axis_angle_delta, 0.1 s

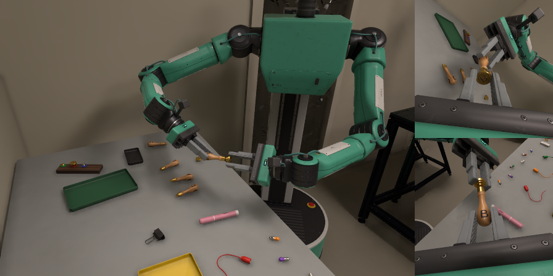R 599 -304 162, 30 81 -50, 95 -26 16, 23. L 620 -223 163, -26 -96 -9, -75 14 65, 24. Camera 1377 -167 642, -87 -15 -47, -17 99 0

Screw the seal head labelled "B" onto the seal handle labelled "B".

right position: 0.0 0.0 0.0; rotation: 0.60 -0.74 -0.32 0.1; gripper: 0.0
left position: -0.1 0.0 0.0; rotation: -0.27 -0.96 0.00 2.2; gripper: 1.4
